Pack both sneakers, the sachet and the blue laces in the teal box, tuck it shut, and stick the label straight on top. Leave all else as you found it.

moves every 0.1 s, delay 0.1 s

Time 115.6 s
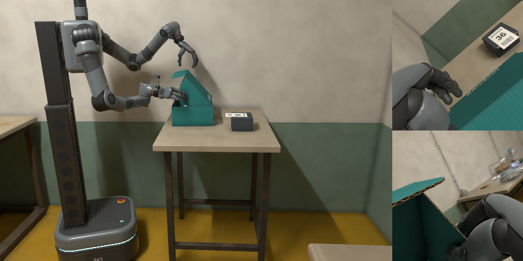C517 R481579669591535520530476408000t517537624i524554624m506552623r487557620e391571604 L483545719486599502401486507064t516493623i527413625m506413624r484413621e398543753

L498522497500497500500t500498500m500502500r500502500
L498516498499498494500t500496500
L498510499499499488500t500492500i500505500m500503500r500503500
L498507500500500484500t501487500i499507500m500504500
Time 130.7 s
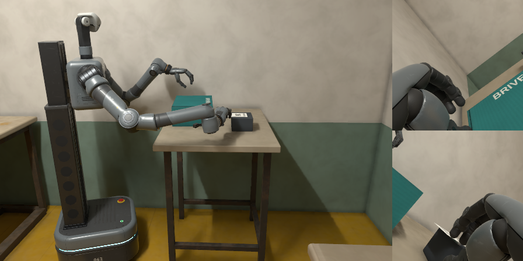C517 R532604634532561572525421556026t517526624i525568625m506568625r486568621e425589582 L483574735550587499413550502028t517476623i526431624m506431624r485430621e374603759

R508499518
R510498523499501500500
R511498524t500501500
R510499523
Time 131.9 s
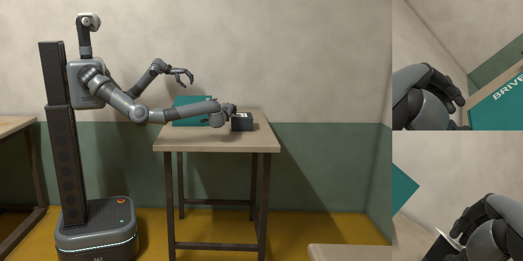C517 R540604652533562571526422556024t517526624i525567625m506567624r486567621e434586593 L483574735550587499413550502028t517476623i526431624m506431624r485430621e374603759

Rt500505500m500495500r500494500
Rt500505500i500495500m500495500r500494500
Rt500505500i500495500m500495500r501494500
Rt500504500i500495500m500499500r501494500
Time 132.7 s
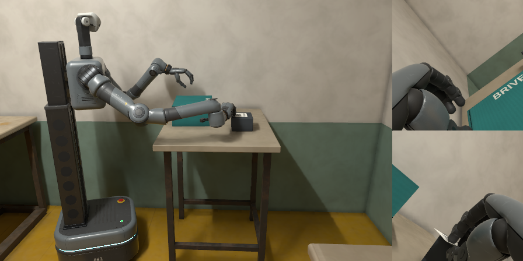C517 R540603652533562571526421556005t517538624i524558625m506561625r487555622e434586593 L483574735550587499413550502028t517476623i526431624m506431624r485430621e374603759

Rt500502499i500496500m500499500r500497499
Rt501504498i499494499m500497499r500498499
hold
Rt500504498i500495498m500497499r500497499
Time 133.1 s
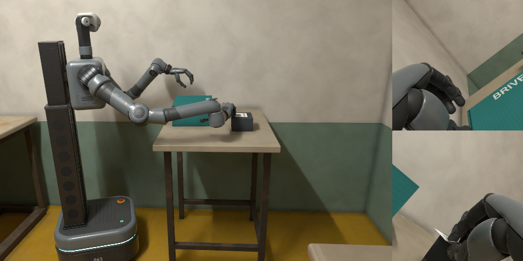C517 R540603652533562571526421556000t517542623i524557624m506560625r487555621e434586593 L483574735550587499413550502028t517476623i526431624m506431624r485430621e374603759

Ri500495499r500499500
Rt500503499
Rr500499499
R500500499
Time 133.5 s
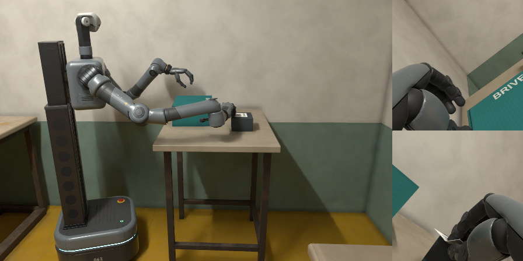C517 R540603652533562571526421556000t517542622i524556625m506560624r487555621e434586593 L483574735550587499413550502028t517476623i526431624m506431624r485430621e374603759

R499494500
R499485500
R498478499t501505498
R496476500t502506498i500496499e499495489
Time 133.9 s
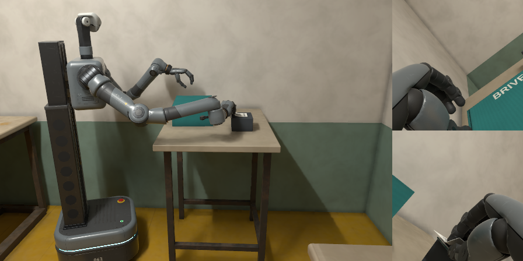C517 R540598652533562571526422556000t517542622i524555624m506559624r487554620e433585591 L483574735550587499413550502028t517476623i526431624m506431624r485430621e374603759

R492476505r500501500
R487476510500499499500
R477477518t501506498i500496498m500498499
R468478524501499499500
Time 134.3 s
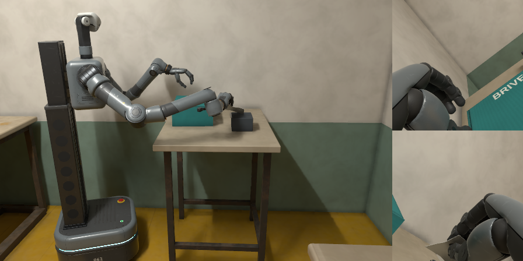C517 R536589654533562571525422557000t517542622i524554625m506559624r487555620e431585587 L483574735550587499413550502028t517476623i526431624m506431624r485430621e374603759

R462480528501499499500t501507498
R461481529500499498500t501508497i500495498e486503481
R460482531500498498500t502509497i500494498m500497499e489499482
R460483531e491497484
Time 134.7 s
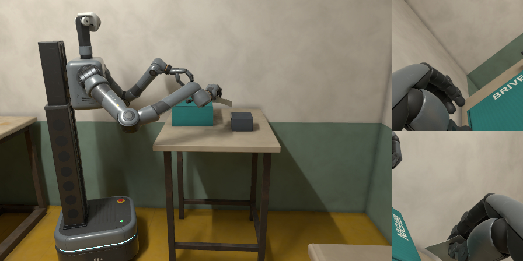C517 R518579669533561572522421557000t517543622i524555624m506559624r487555620e423588578 L483574735550587499413550502028t517476623i526431624m506431624r485430621e374603759

R460485530e494494486
R460485530501498499500e496491487
R460486530e499491490
R460486530500498500500e500496496
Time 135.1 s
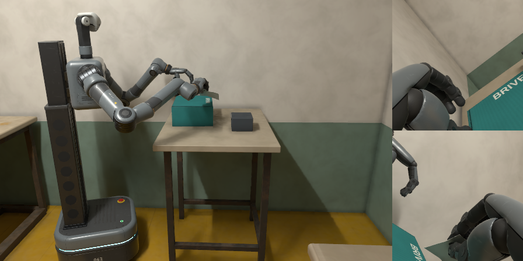C517 R503574681533561572520421557000t517543622i524555624m506558624r487555620e421585573 L483574735550587499413550502028t517476623i526431624m506431624r485430621e374603759

R460487530500497501500
R461490530501495501500
R463500527501494503500
R469510522500494504500
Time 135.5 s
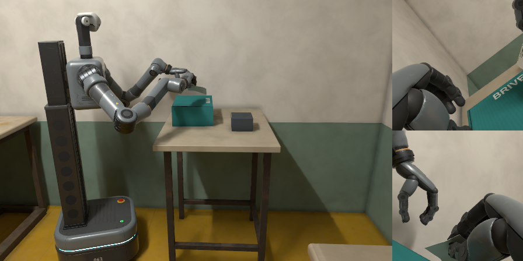C517 R486569694528561574518421558000t517543622i524555624m506558624r487555620e421587574 L483574735550587499413550502028t517476623i526431624m506431624r485430621e374603759

R480516513500496502500
R490517506
R497511502
hold
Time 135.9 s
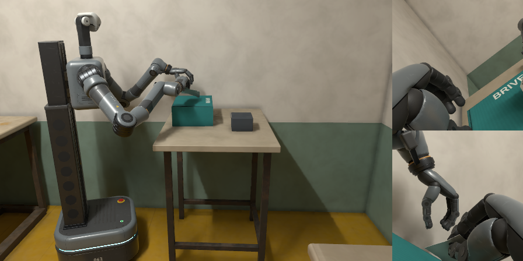C517 R479576699523561576518421559000t517543622i524555624m506558624r487555620e419591577 L483574735550587499413550502028t517476623i526431624m506431624r485430621e374603759

hold
hold
R501506500
R501513500500499500500
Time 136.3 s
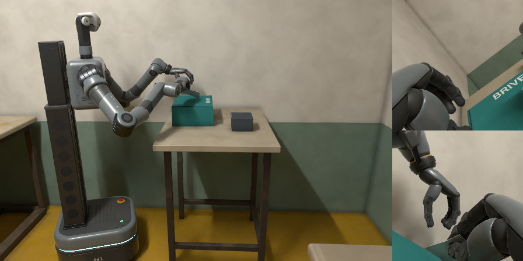C517 R479577699523561576518421559000t517543622i524555624m506558624r487555620e419591577 L483574735550587499413550502028t517476623i526431624m506431624r485430621e374603759

R502517501
R502518501
R502516501
R501513501
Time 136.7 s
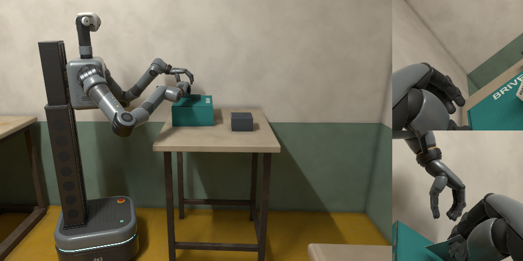C517 R480584700522561576517421559000t517543622i524555624m506558624r487555620e419591576 L483574735550587499413550502028t517476623i526431624m506431624r485430621e374603759

R501507500
hold
hold
hold
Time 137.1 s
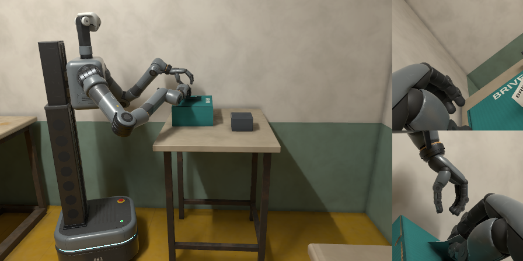C517 R480586700522561576517421559000t517543622i524555624m506558624r487555620e419591575 L483574735550587499413550502028t517476623i526431624m506431624r485430621e374603759

R500502500500498500500 L500508500
R500504499500497500500 L500517500
R501506499 L500522500
R500507499 L499523500
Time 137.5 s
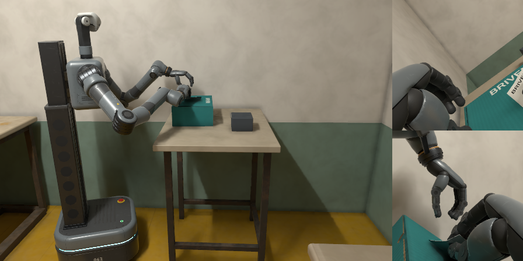C517 R480587700520561576516421559000t517543622i524555624m506558624r487555620e420588574 L483579735550587499413550502028t517476623i526431624m506431624r485430621e372604758

R500507500 L499521500
R500507500 L499520499
R500505500 L500517500
L500514500
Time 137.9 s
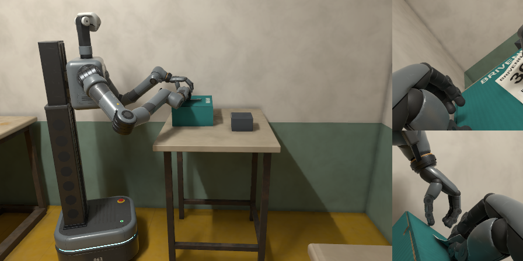C517 R480590700520561576516421559000t517544622i524555624m506558624r487555620e420588574 L483587735550586499414550502028t517475623i526431624m506431624r485430621e367607757

Rt501508497i499492497 L501512500t499501501
Lt499504502
Lt499507502
hold
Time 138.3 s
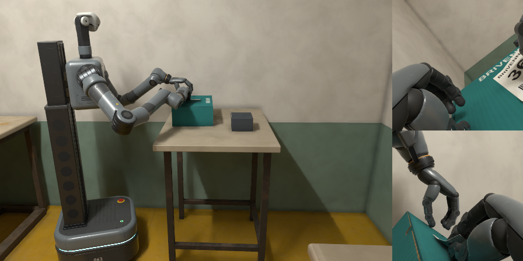C517 R480590699520561576516421559000t517544622i524555624m506558624r487555620e420588574 L482588735551586499414551503022t517469622i526431624m506431624r485430621e365608756

L503508501t499511503
Lt500512503
R502502501 Lt500513503
Lt500515502
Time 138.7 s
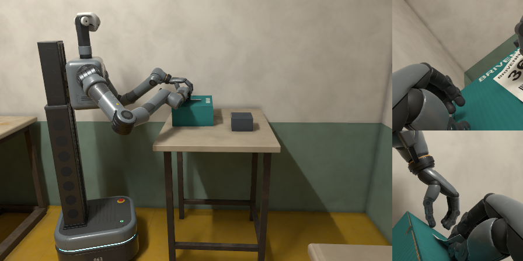C517 R480590699520561576516421559000t517544622i524555624m506559624r487555620e420588574 L482588735551586499414551503022t517469623i526431624m506431624r485430621e365608756

R502503501 Lt499516502
Lt499517502
Lt499518502
Lt499519502
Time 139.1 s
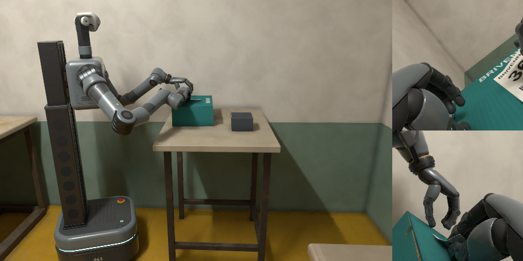C517 R480590699520561576516421559000t517544622i524555624m506559624r487555620e420588574 L482588735551586499414551503023t517470623i526431624m506431624r485430621e365608756

Lt500520502
Lt500520502
Lt500521502
R502501501t501506498i500494498m500498499 Lt499522502
Rt500502500i500498500m500499500 Lt499523502
Rt500499500i500501500m500501500 Lt499524502
